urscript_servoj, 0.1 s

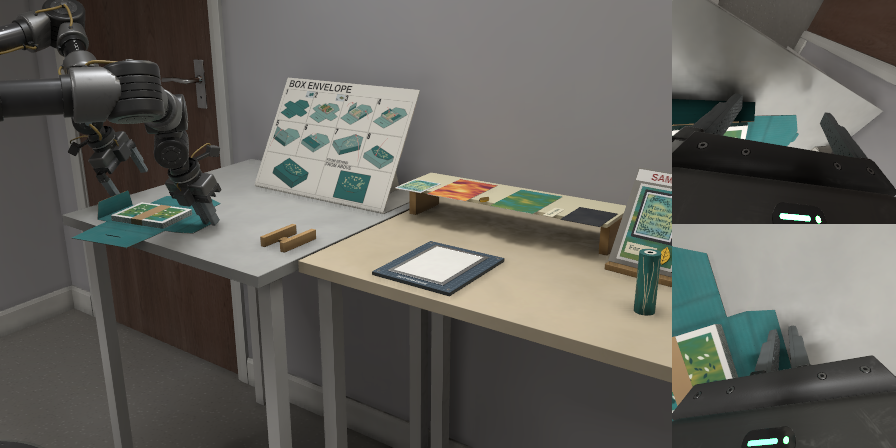R joints 90 8 -111 82 -50 -15 -52, 628 -16 16, 38 22 -90, 56 -83 3, 15. L joints 103 26 -125 124 -71 -30 139, 504 258 50, 42 16 -89, 64 65 42, 110. Torso joints 683. Base. Camera 220 -1683 576, 37 87 -33, 91 -41 -3
servoj([1.5674, 0.1436, -1.9359, 1.4333, -0.8731, -0.2649, -0.9157]) # right
rq_move(221) # right
servoj([1.8061, 0.4620, -2.1899, 2.1676, -1.2390, -0.5161, 2.4272]) # left
rq_move(0) # left
set_torso([0.683])
set_base([0.000, 0.000, 0.0000])

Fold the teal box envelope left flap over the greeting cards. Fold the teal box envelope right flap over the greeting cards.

servoj([1.5557, 0.1351, -1.9446, 1.4128, -0.8691, -0.2591, -0.9273]) # right
servoj([1.7988, 0.4142, -2.1912, 2.1091, -1.2604, -0.4570, 2.3910]) # left
set_base([0.000, 0.000, -0.0002])
